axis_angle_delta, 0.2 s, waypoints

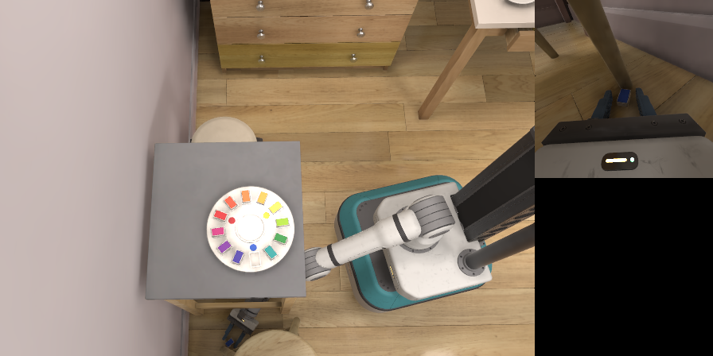R 767 187 19, 67 62 -39, 68 -74 -1, 42. Base. Camera 631 260 2072, -7 -32 -95, -97 24 0

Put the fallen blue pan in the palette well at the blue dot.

position: 0.3 0.2 0.0
base: 0.0 0.0 0.0
